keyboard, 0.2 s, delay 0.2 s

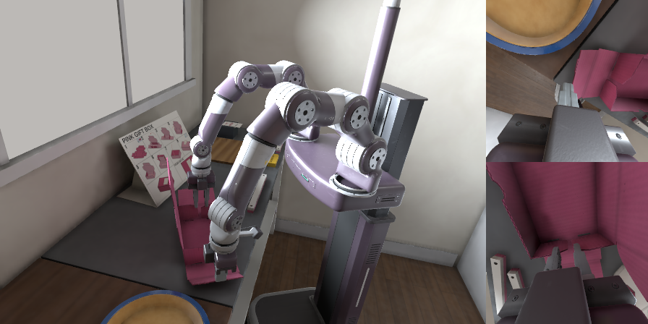R -112 654 982, 2 100 -3, -97 1 -24, 27. L -17 632 613, -3 99 15, -25 -15 96, 0. Base. Camera 1529, 3 44 90, 100 -7 0

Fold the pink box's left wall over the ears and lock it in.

L> f4
